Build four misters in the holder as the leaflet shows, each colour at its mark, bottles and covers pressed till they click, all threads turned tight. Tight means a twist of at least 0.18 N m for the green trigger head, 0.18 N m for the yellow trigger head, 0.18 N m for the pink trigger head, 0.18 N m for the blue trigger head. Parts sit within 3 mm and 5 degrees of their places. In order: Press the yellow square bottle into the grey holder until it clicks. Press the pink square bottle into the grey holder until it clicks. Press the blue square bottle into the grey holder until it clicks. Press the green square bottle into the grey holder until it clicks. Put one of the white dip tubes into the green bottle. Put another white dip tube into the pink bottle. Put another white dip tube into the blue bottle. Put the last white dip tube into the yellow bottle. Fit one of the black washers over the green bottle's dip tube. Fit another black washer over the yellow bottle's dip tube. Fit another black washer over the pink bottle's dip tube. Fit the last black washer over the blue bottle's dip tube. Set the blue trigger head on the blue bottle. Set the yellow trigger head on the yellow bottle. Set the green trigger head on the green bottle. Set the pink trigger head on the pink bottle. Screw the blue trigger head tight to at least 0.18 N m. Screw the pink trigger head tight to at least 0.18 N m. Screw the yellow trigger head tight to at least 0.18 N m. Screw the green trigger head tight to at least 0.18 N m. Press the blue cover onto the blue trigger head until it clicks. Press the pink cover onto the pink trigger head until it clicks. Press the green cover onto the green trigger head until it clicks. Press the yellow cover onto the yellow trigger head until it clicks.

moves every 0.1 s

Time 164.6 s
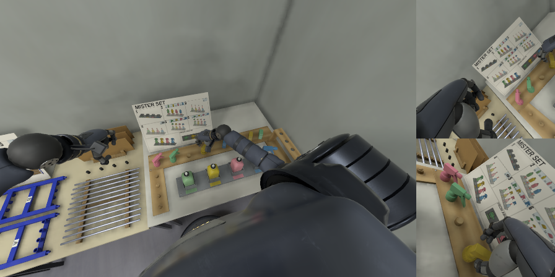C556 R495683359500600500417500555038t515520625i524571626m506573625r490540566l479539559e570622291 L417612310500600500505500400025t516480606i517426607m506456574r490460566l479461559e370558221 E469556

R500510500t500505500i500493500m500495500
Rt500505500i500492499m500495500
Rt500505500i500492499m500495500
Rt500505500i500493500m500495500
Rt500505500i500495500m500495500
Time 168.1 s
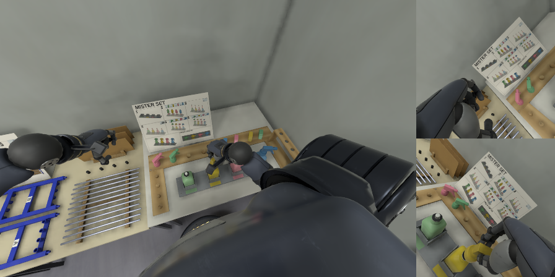C556 R508648321501600500443500582012t514531625i524557626m506559625r490542556l478542551e582621254 L417612310500600500505500400025t516480606i517426607m506456574r490460566l479461559e369558221 E469556

R499512500
R500513500
R500513500
R500512499500501500500
R501507499500508500500
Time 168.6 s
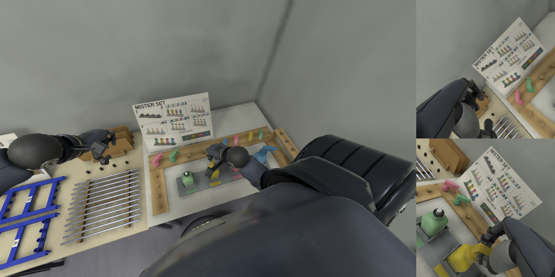C556 R507655321501600500444501583012t514531625i524557626m506559625r490542556l478542551e582621252 L417612310500600500505500400025t516480606i517426607m506456574r490460566l479461559e369558221 E469556

R501502500501514500500
R500502500500517499500e482505487
R500502500500518499500e488504495
R501502500500518500500e490504498
R501502500500518500500e490504499
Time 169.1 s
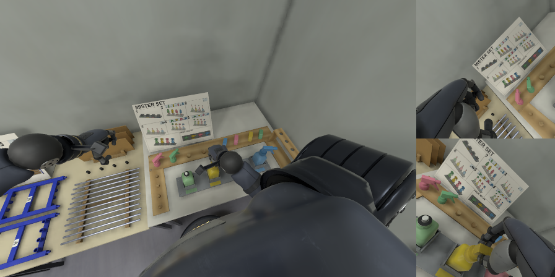C556 R508655321501600500471500596012t513531624i524556626m506559625r490542556l478542551e575623247 L417612311500600500505500400025t516480606i517426607m506456574r490460566l479461559e370558221 E469556

R501502500500517500500e490504501
R501502500500517500500e490503503
R501502500500518500500e489504504
R500502500500518499500e489504506
R501502500499518499500t506527490r500501499e489504508
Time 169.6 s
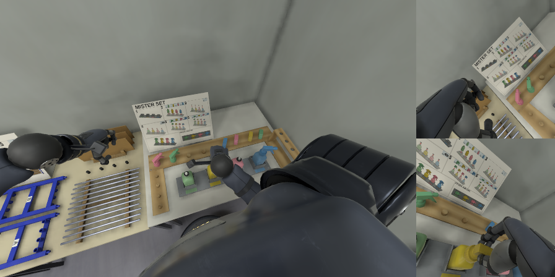C556 R508655321501600500503500600012t513531624i524556626m506559625r490542556l478542551e570625248 L417612311500600500505500400025t516480606i517426607m506456574r490460566l479461559e369558221 E469556

R501502500499517500500e490504508
R500502500500510500500
R500502500500504500500
hold
hold
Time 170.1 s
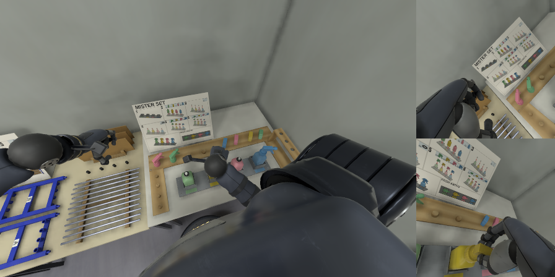C556 R508655321501600500519500598012t513531624i524557626m506559625r490543556l478542551e567626250 L417612311500600500505500400025t516480606i517426607m506456574r490460566l479461559e369558221 E469556

R500500500t503514496i498492497m500494497e503500506
R500499501t499500500i500499500m500499500e506500510
R500498501t500498500i500501500m500501500e506500511
R500495500t500498500i500503500m500503500e505500510
R498488501500499500500t500498500i500504500m500504500e500501510
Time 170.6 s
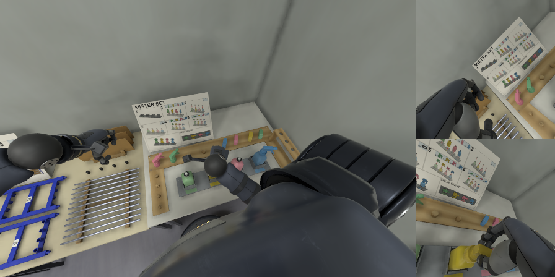C556 R508654321501600499519500598017t513528625i524558626m506561625r490543556l478542551e569626254 L417612310500600500505500400025t516480606i517426607m506456574r490460566l479461559e369558221 E469556

R494484502500496500500t501494500i500511500m500508500r500499502l500499501
R484491507500491500500t502486499i500517499m500515500r500498506l501497503
R474502511500485500500t502489499i500515499r500499504l500499504
R469510513500482500500t501494500r500499503l500499503
R468514513500482500500r500499505l501499505
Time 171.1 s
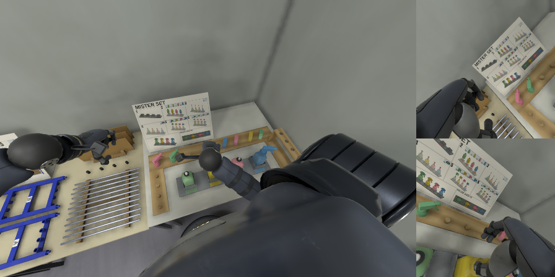C556 R498652325501600500499500600047t514515624i524577625m506577625r490541560l478540554e566628263 L417612310500600500505500400025t516480606i517426607m506456574r490460566l479461559e370558221 E469556

R468515513500482501500
R468515513500481501500r500500504l501500504e489501518
R468515513500481501500e489501519
R467514513500482501500e490500523
R468515514500482501500
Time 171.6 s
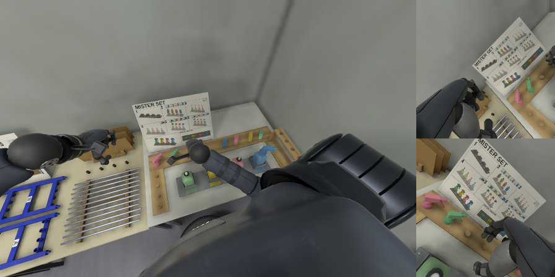C556 R480660332501600500465501594047t514515625i524577625m506578625r490540566l479539559e560628274 L417612310500600500505500400025t516480606i517426607m506456574r490460566l479461559e369558221 E469556

R468515514500481501500
R468515513500481501500
R468515513500482501500
R468515513500482501500
R467515513500481501500
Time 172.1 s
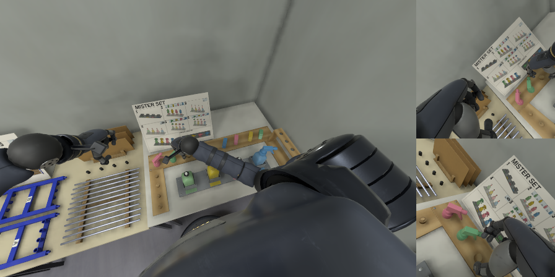C556 R463669340501600500435501576047t514515625i524577625m506578625r490540566l479539560e552626289 L417612310500600500505500400025t516480606i517426607m506456574r490460566l479461559e369558221 E469556

R468516513500482501500
R470517512500483501500
R478517508500487501500
R486514505500492501500
R494508502500496501500
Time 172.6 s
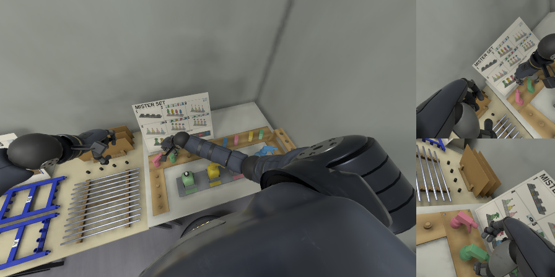C556 R450677345501600500417501556047t514515625i524577625m506578625r490540566l479539560e542622299 L417612310500600500505500400025t516480606i517426607m506456574r490460566l479461559e370558221 E469556

R498503500
hold
hold
R500508500t501505500i500496500m500496500
R500516500t501506500m500495500
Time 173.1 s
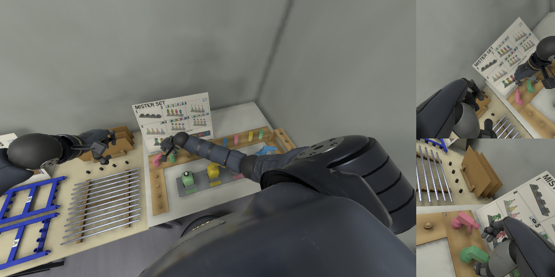C556 R449679345500600500417500555046t515516625i524577625m506577625r490540566l479539560e542622299 L417612310500600500505500400025t516480606i517426607m506456574r490460566l479461559e369558221 E469556

R500518499i500495500m500495500
R501516499t500505500i500496500m500495500
R501510500t500505500i500496500m500495500
Rt500505500i500496500m500495500
Rt500505500i500496501m500495500
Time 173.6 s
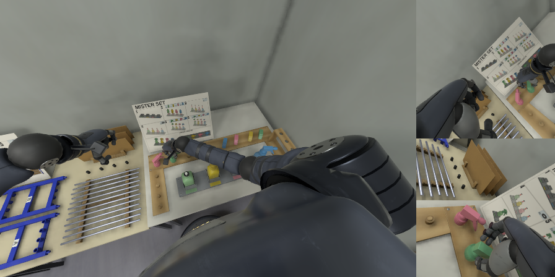C556 R449686345500600500417500555029t515525625i524570625m506568625r490540566l479539560e540622298 L417612310500600500505500400025t516480606i517426607m506456574r490460566l479461559e369558221 E469556

Rt500505500i500496501m500495500
Rt500506500i500495500m500495500
Rt500505500i500493500m500495500
Rt500506500i500493500m500495500
Rt499504500i500493500m500499500
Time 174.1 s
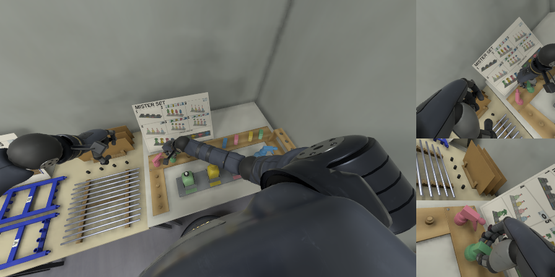C556 R449686345500600500417500555016t516531625i524562626m506561626r490540566l479539560e540622298 L417612310500600500505500400025t516480606i517426607m506456574r490460566l479461559e369558221 E469556

Rt500506498i499496499m500497499
Rt501516494i498493497m500493496r500500498l500500498
Rt503525490i497489495m499488494r500500497
Rt504527489i498487495m499487494l501500497
Rr500500497
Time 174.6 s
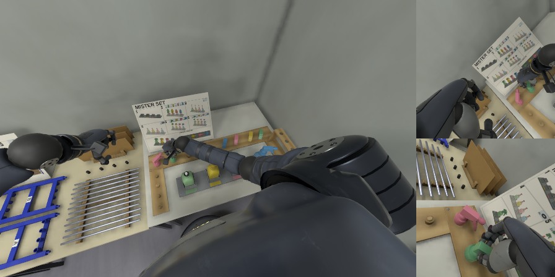C556 R449686345500600500417500555013t515533624i524561626m506561625r490540563l479539557e540622298 L417612310500600500505500400025t516480606i517426607m506456574r490460566l479461559e370558221 E469556

Rr500500497l501501498
R500498500l500500498
R500489500r500500497l500500498
R501478498
R507468491500502500500r500501497l500501498
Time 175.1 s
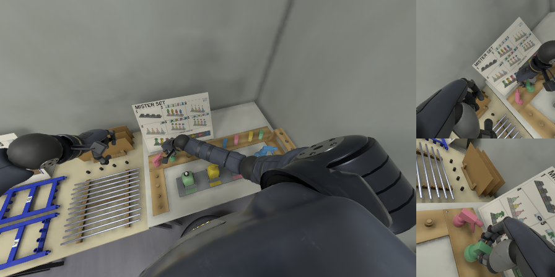C556 R449681345500600500417500555012t515533624i525560626m506561625r490540559l479540554e542622298 L417612310500600500505500400025t516480606i517426607m506456574r490460566l479461559e370558221 E469556

R514462483500504500500
R520461475500506500500
R524463470500507499500r500501498l500501498
R525465468500508499500
R525466468500508499500
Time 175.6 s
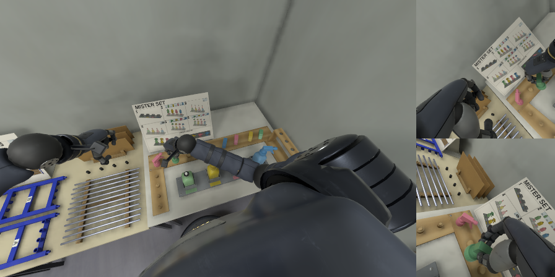C556 R460661332500600501423499564012t515533624i525560626m506561625r490542556l478541551e554625290 L417612310500600500505500400025t516480606i517426607m506456574r490460566l479461559e369558221 E469556

R525467468499508500500r499502499e518503483
R525467468499508499500e516502483
R526471467500508499500e513503480
R525478467500508499500e513503478
R518495476499506499500
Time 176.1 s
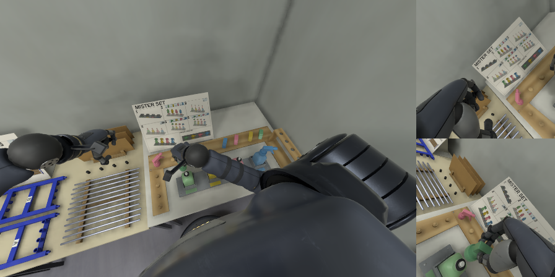C556 R473645314500600501434499575012t515533624i525560626m506561625r490543556l478542551e563627279 L417612310500600500505500400025t516480606i517426607m506456574r490460566l479461559e369558221 E469556

R509509487499503499500
R503511495
hold
hold
hold
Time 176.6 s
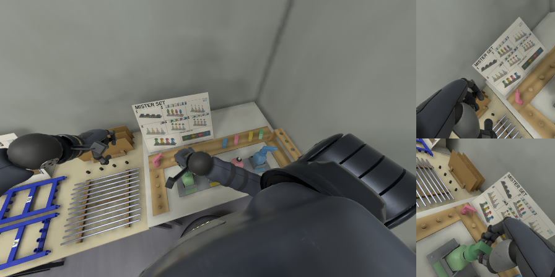C556 R476648311501600500436500577012t515533624i525560626m506561625r490543556l478542551e565627276 L417612310500600500505500400025t516480606i517426607m506456574r490460566l479461559e370558221 E469556

R500501499502501501500
R500503499504501502500
R501507500
R501510500t504525490i497486495
R501512500
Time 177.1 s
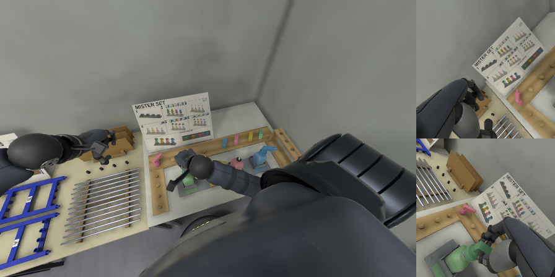C556 R476650311499600503437497577012t515533624i524560626m506561625r490543556l478542551e567627274 L417612310500600500505500400025t516480606i517426607m506456574r490460566l479461559e369558221 E469556

R500512500
R500511500
R500509500500501500500
R501506500500508500500
R501502500500514500500
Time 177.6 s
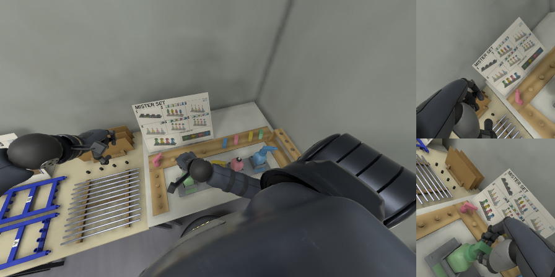C556 R476655311499600503440497580012t516533624i524560626m506560625r490543556l478542551e567627271 L417612310500600500505500400025t516480606i517426607m506456574r490460566l479461559e369558221 E469556

R500502499500517500500
R500502499500518500500e484504483
R501502499500518500500e486503491
R501502499500518500500e487503499
R500502499500517499500e487502504
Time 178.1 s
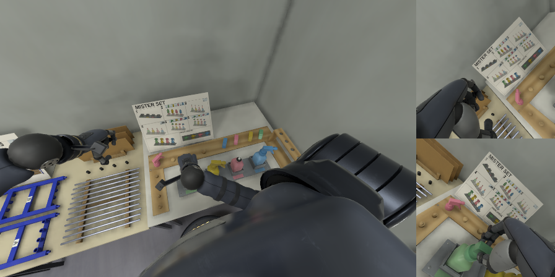C556 R476655311499600504469496595012t515533624i524560626m506561625r490543556l478542551e560629265 L417612310500600500505500400025t516480606i517426607m506456574r490460566l479461559e369558221 E469556

R500502499500517499500e486502504
R500502499500518500500
R501502499500518500500
R501502499499518499500
R500502499499517499500e481501492
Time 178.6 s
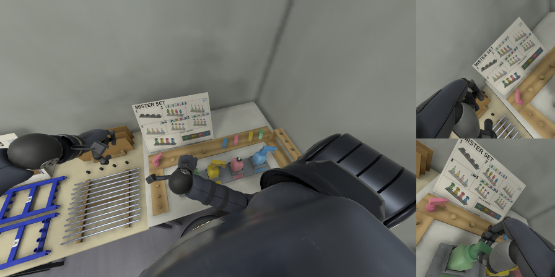C556 R476655310501600504501496600012t515533624i524560626m506561625r490543556l478542551e551630262 L417612311500600500505500400025t516480606i517426607m506456574r490460566l479461559e369558221 E469556

R500502499500510499500
R501502500500504500500
R501502500
hold
Rt503519493i498489496m499490496
R500501500t501507498i499496499m500497499
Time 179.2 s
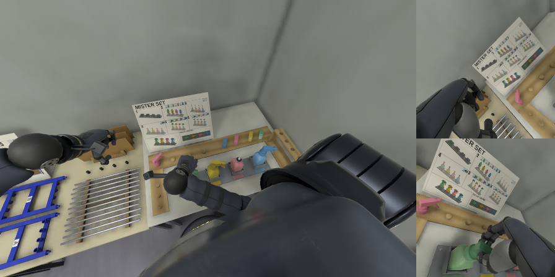C556 R476655310501600504510496599013t515533624i524560626m506561625r490543556l478542551e548630261 L417612311500600500505500400025t516480606i517426607m506456574r490460566l479461559e370558221 E469556

R500499500t500499500i500501500m500501500
R501498500t500498500i500502500m500502500
R500495500t500497500i500503500m500503500
R500486500500499500500t500496500i500504500m500504500
R497477501500498500500t500489500i500511500m500511500r500498504l500499504
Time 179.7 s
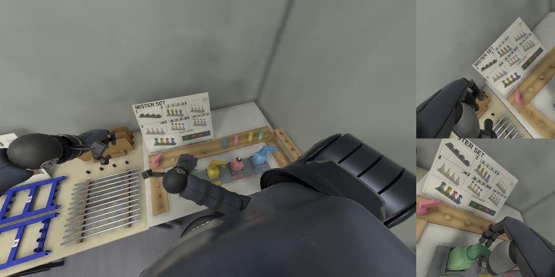C556 R476651310501600503509497599023t515528624i524565626m506565626r490543556l478541551e547630262 L417612310500600500505500400025t516480606i517426607m506456574r490460566l479461559e369558221 E469556

R487479507500492500500t500487500i500514500m500513500l500499503
R476488514499485500500r500498507l501498506
R471502518499482500500r500500504l501500503
R470515518499481500500r500500504l500500503
R469521517500480500500l500500502e499497530
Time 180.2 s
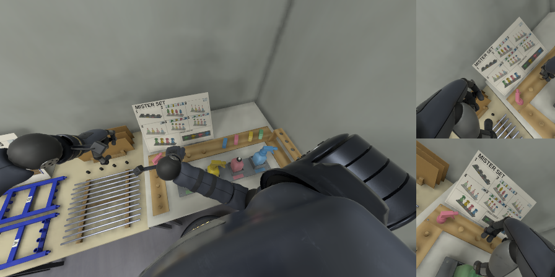C556 R462651318501600502480498598047t515516624i524578626m506577626r490541563l478540557e541630271 L417612310500600500505500400025t516480606i517426607m506456574r490460566l479461559e370558221 E469556

R469521517500480501500r500500502e501494541
R469521518499480501500r500500502e501490548
R469522518499480501500l501500501e497488542
R470522518499480500500r500499501e492489531
R469522518499480500500
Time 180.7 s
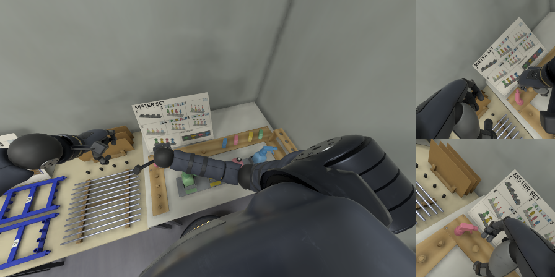C556 R445662327501600501446499584047t515516624i524578626m506577626r490540566l479540559e538625292 L417612310500600500505500400025t516480606i517426607m506456574r490460566l479461559e369558221 E469556

R469521517499480501500
R469521517499480501500l500499500
R470523517499481501500
R471523516499482501500
R478521513500486501500
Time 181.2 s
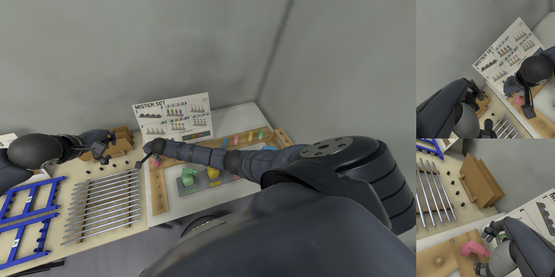C556 R429674337501600500420501560047t515516624i524578626m506577626r490540566l478539559e527618302 L417612310500600500505500400025t516480606i517426607m506456574r490460566l479461559e369558221 E469556

R486518508500491501500
R494511503
hold
hold
R501501500
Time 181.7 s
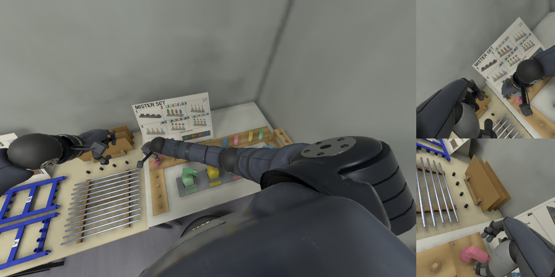C556 R426678338500600500417500556047t515516624i524578626m506577626r490540566l478539559e523616304 L417612310500600500505500400025t516480606i517426607m506456574r490460566l479461559e369558221 E469556

R500502500t500504500i499494500m500495500
R500509500500499500500t500505500
R500516499t500505500i500493500m500494500
R500518499t500504500i500493500m500494500
R500516499t500504500i500493500m500494500
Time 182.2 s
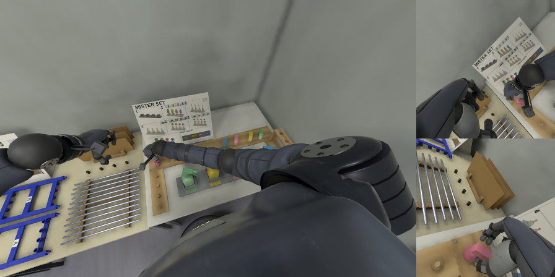C556 R426685338500600500416500555032t515522624i524568626m506569626r490540566l478539559e522616303 L417612310500600500505500400025t516480606i517426607m506456574r490460566l479461559e370558221 E469556

R501510500t500504500i500493500m500494500
Rt500504500i500493500m500494500
R500500500t500505500i500493500m500494500
Rt500505500i500493500m500494500
Rt500505500i500492499m500494500
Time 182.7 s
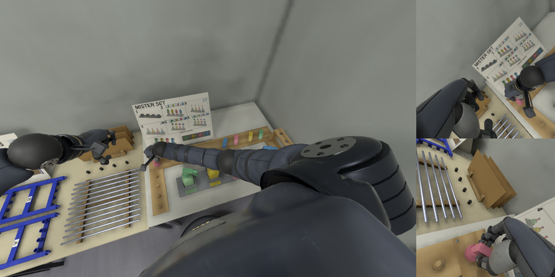C556 R426686338500600500416500555017t515528625i524559626m506560626r490540566l478539559e521616302 L417612310500600500505500400025t516480606i517426607m506456574r490460566l479461559e369558221 E469556

Rt500505500i500498499m500494500
Rt500505498i499495498m500497498
Rt501516495i498491497m499494496r500501498l500501498
Rt502524491i497486495m499490494r500500497l501500497
Rt503527490i497486494m499489494r500500497l501501497
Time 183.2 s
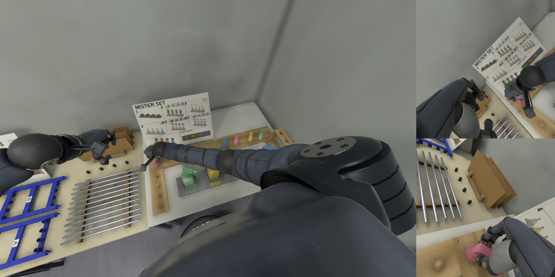C556 R426686338500600500416500555013t515530624i524557626m506558625r490540564l479539557e521616302 L417612310500600500505500400025t516480606i517426607m506456574r490460566l479461559e370558221 E469556

Ri497485494m499488494r500500497l501501497
Rr500500497
Rr500500497l500500498
Rr500501497l500500498
R500498500
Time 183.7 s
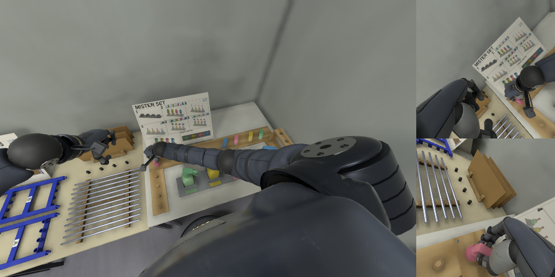C556 R426686338500600500416500555013t515530624i524557626m505558625r490541559l479540553e521616302 L417612310500600500505500400025t516480606i517426607m506456574r490460566l479461559e370558221 E469556

R500488500m500489495r500501497l500501498
R502476500
R510464499e520500511
R520457499500501500500r500501499l500501499
R534461498500503500500
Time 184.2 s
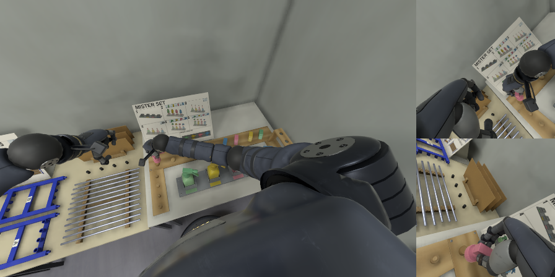C556 R432669338499600500417499556013t515530624i524557626m506558625r490542557l478542551e529617306 L417612310500600500505500400025t516480606i517426607m506456574r490460566l479461559e370558221 E469556

R545469497500504499500
R551475497500505499500
R553478497500505500500
R554480497499505500500
R553480497499505499500
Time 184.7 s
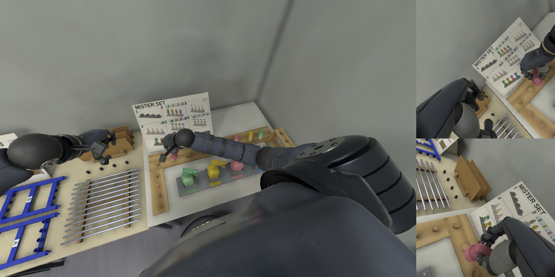C556 R460656336499600500423499563013t515530624i524557626m506558625r490542556l478542551e555618306 L417612310500600500505500400025t516480606i517426607m506456574r490460566l479461559e369558221 E469556

R553480497499505499500
R553480497500505499500e550485499
R554480497500505499500e551481499
R554480497499505500500
R553480497499505500500
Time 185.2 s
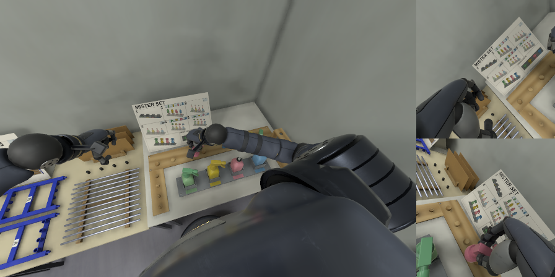C556 R489645334499600500429499570013t515530624i524557626m506558625r490542556l478542551e583610304 L417612310500600500505500400025t516480606i517426607m506456574r490460566l479461559e369558221 E469556

R553480497500505499500
R554480497500505499500
R552481497500504500500
R544483498500504500500
R537486498499504499500
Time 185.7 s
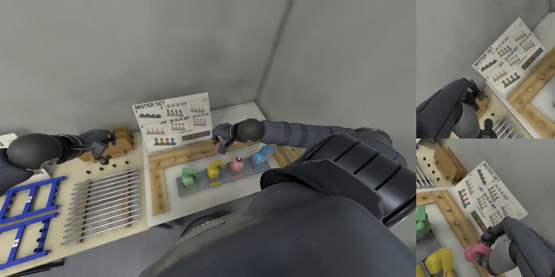C556 R515635333499600501435499576013t515530624i524557626m506558625r490542556l478542551e609585301 L416612310500600500505500400025t516480606i517426607m506456574r490460566l479461559e369558221 E469556

R534488499499504499500e525427510
R530492501501503499500e511410524
R519497499500501500500e491408538
R513500497e476422536
R515500498499501500500e477440523
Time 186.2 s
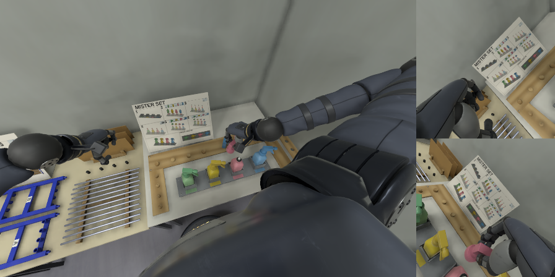C556 R527632332500600500437499578013t515530624i524557626m506558625r490542556l478542551e611542314 L417612310500600500505500400025t516480606i517426607m506456574r490460566l479461559e369558221 E469556

R518499499500502500500e486460508
R519499498500502500500e493473500
R521510498500502500500e500492497
R524529499500502499500e509516495
R519538499499502499500
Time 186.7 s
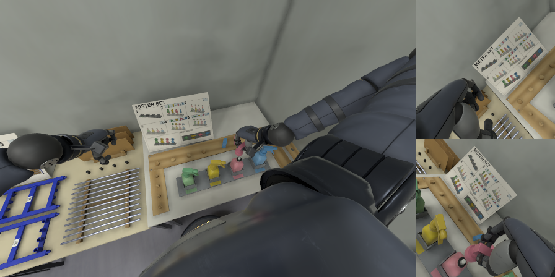C555 R539640331500600500440500580013t515530624i524557626m506558625r490542556l478542551e609533315 L417612311500600500505500400025t516480606i517426607m506456574r490460566l479461559e369558221 E469556

R510533500
R503521500500501500500
hold
hold
R500499500
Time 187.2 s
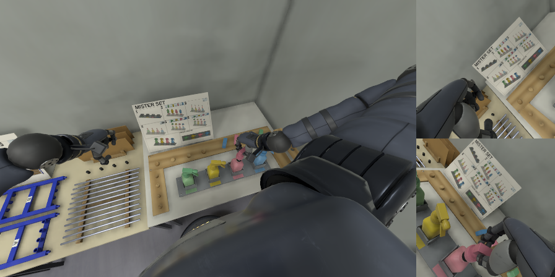C556 R540647331500600500441500581013t515530624i524557626m506558625r490542556l478542551e613544312 L417612311500600500505500400025t516480606i517426607m506456574r490460566l479461559e369558221 E469556

hold
hold
hold
R500504499
R499509499500499499500t504525491i496484494r499501499
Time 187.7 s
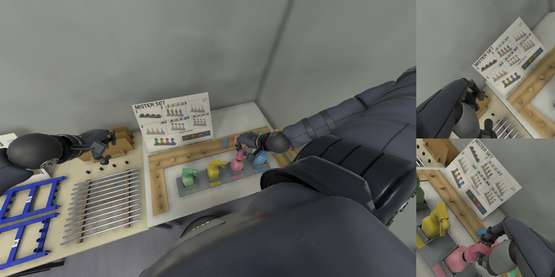C556 R540649331500600500441500581013t515530624i524557626m506558625r490542556l478542551e613544312 L417612310500600500505500400025t516480606i517426607m506456574r490460566l479461559e369558221 E469556

R499512499
R500513499
R500514500
R500513500500501500500
R500508500500507500500
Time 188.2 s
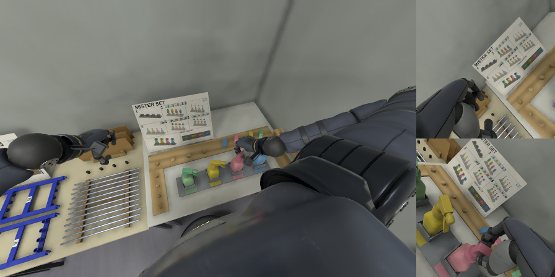C556 R540656331501600500442501582013t515530624i523557626m506558625r489543556l478542551e616555307 L417612310500600500505500400025t516480606i517426607m506456574r490460566l479461559e369558221 E469556

R501502500500514500500
R501502500500517500500
R501502500500518499500
R502502500500518500500
R502502500500517500500
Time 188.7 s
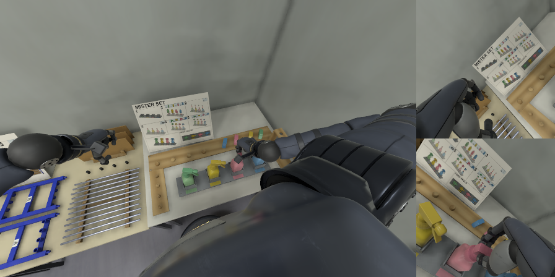C556 R540656331500600499470501595013t515530624i523557626m506558625r489543556l478542551e617565303 L417612311500600500505500400025t516480606i517426607m506456574r490460566l479461559e369558221 E469556

R502502500500518500500
R501502500500518500500
R501502500500518499500
R502502500499518499500
R502502500499518500500
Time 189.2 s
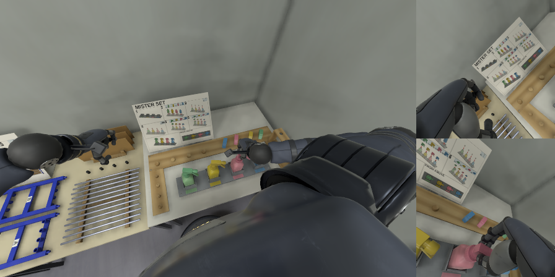C556 R541656331500600498503502600013t515530624i523557626m506558625r489543556l478542551e616578297 L417612311500600500505500400025t516480606i517426607m506456574r490460566l479461559e369558221 E469556

R501502499500516500500
R501502499500510500500
R501502500500504500500
hold
hold
R501500500t502513496i499492497m500494497
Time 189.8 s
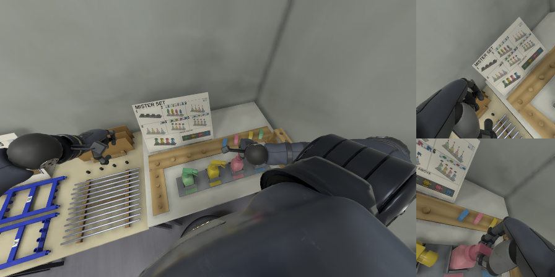C556 R541656331500600499515501599013t515530624i523557626m506558625r489543556l478542551e614584294 L417612311500600500505500400025t516480606i517426607m506456574r490460566l479461559e370558221 E469556

R501499500t500499500i500499500m500499500
R501498500t500499500i500501500m500501500
R500496500t500498500i499503500m500503500
R500490500t500497500i499504500m500504500
R500483500t500493500i499511499m500509500r500499502l500499501
